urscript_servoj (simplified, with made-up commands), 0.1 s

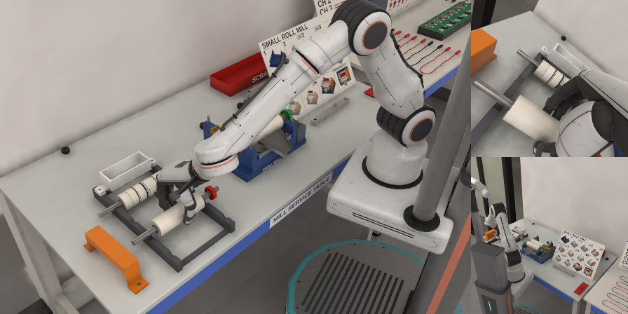R joints -55 28 102 -65 56 89, 504 435 855, 0 -1 -100, 97 -24 1, 43, tips 21 34 176, 34 99 178, 9 99 178, -13 57 83, -30 58 75. Torso joints 470. Base. Camera -81 1126 1762, 40 -67 -63, -86 -51 0
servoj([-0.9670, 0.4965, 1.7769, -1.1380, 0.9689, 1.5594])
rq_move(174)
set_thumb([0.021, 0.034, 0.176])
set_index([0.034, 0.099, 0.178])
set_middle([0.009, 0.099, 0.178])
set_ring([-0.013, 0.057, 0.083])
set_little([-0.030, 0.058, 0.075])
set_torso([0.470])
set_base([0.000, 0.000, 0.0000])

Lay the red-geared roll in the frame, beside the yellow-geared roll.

servoj([-0.9425, 0.4257, 1.7761, -1.0743, 1.0010, 1.4441])
rq_move(202)
set_thumb([0.024, 0.064, 0.168])
set_index([0.032, 0.084, 0.174])
set_middle([0.009, 0.086, 0.173])
set_ring([-0.015, 0.058, 0.081])
set_little([-0.030, 0.058, 0.074])
set_base([0.000, 0.000, 0.0001])
